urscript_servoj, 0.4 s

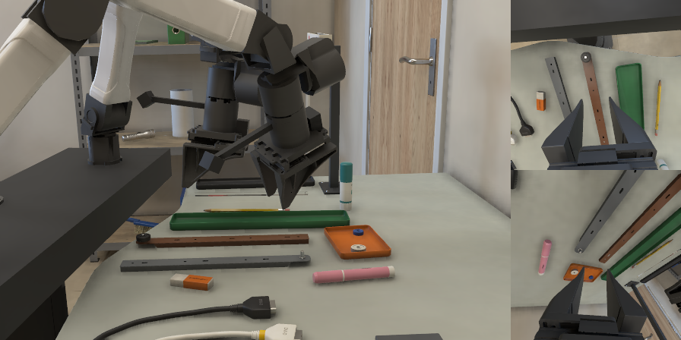R joints 34 43 70 45 73 0, 444 19 115, 13 44 -89, -62 74 27, 38. L joints 31 19 107 58 83 33, 282 115 115, -13 -7 -99, -5 100 -7, 44. Camera 528 -862 382, -13 96 -25, 99 13 -2
servoj([0.5931, 0.7531, 1.2214, 0.7865, 1.2782, 0.0080]) # right
rq_move(126) # right
servoj([0.5364, 0.3363, 1.8723, 1.0071, 1.4442, 0.5764]) # left
rq_move(105) # left

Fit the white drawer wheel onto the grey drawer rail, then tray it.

servoj([0.5662, 0.9061, 1.0710, 0.6753, 1.2095, -0.2265]) # right
servoj([0.7006, 0.4750, 1.8211, 0.9611, 1.4045, 0.7810]) # left
